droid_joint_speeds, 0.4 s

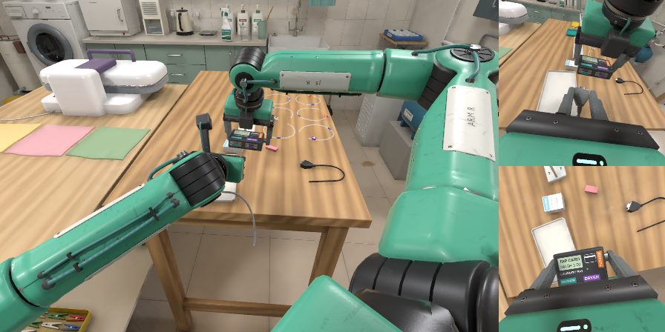R joints -41 109 44 108 -93 83 87, 552 -500 1047, 21 -21 -96, -81 -58 -6, 96. L joints 75 -15 -80 87 26 -58 -127, 512 -388 1051, 52 -74 -43, -82 -57 -2, 30. Torso joints 603. Camera 117 -66 1409, 57 -57 -60, -71 -71 0

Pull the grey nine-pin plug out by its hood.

[0.05, -0.18, -0.03, 0.11, -0.09, -0.07, -0.44, 0.21, 0.01, 0.08, 0.03, 0.20, 0.01, -0.12, 0.04, 1.00, -0.004]
